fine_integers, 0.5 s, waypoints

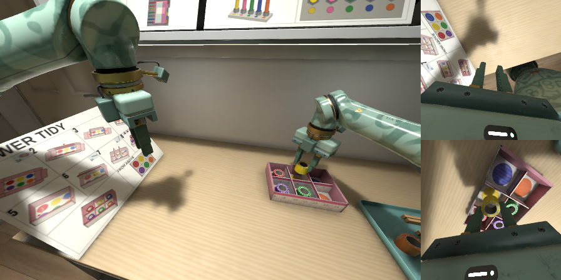R 652 -230 891, 0 -1 -100, -74 -67 0, 38. L 440 213 1056, 1 -1 -100, -56 -83 0, 24. Base. Camera 225 18 1237, 82 17 -55, 21 -98 0
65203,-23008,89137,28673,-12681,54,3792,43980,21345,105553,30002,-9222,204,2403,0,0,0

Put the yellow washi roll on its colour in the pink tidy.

65191,-22901,84646,28727,-12854,66,0,43968,21335,105560,30002,-9223,205,2403,0,5,-1
